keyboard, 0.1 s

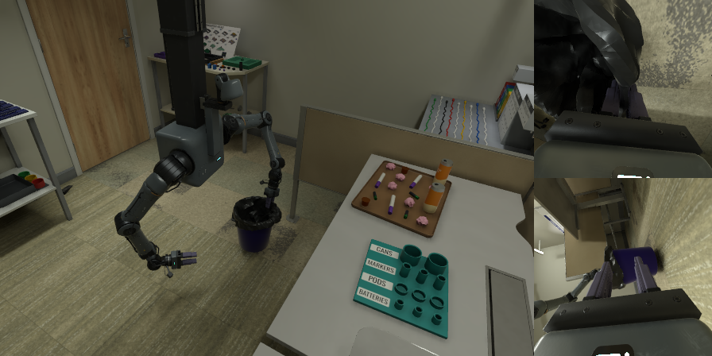R -340 1350 1207, 96 10 27, -10 100 -2, 41. L 70 1292 1612, -14 94 -31, 71 31 63, 17. Base. Camera 1581, 2 56 83, 100 -4 0

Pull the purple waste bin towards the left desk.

L> x6 B 2 -1 0.0
